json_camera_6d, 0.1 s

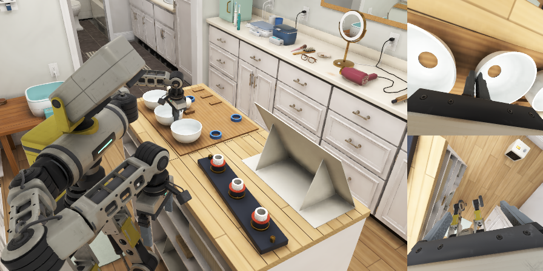R -114 223 879, 0 83 55, -33 52 -79, 110. L -131 -80 1615, -7 76 65, -53 -58 62, 5. Base. Camera 881, 0 -83 -55
{"right": {"position": [-0.114, 0.223, 0.879], "rotation": [0.944, 0.182, -0.277, -0.331, 0.520, -0.788], "gripper": 0.110}, "left": {"position": [-0.131, -0.080, 1.615], "rotation": [-0.844, 0.298, -0.445, -0.530, -0.580, 0.618], "gripper": 0.005}, "base": [0.000, 0.000, 0.000]}

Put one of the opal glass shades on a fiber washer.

{"right": {"position": [-0.113, 0.223, 0.879], "rotation": [0.944, 0.182, -0.277, -0.331, 0.520, -0.787], "gripper": 0.110}, "left": {"position": [-0.131, -0.080, 1.615], "rotation": [-0.844, 0.298, -0.445, -0.530, -0.581, 0.617], "gripper": 0.000}, "base": [0.000, 0.000, 0.000]}
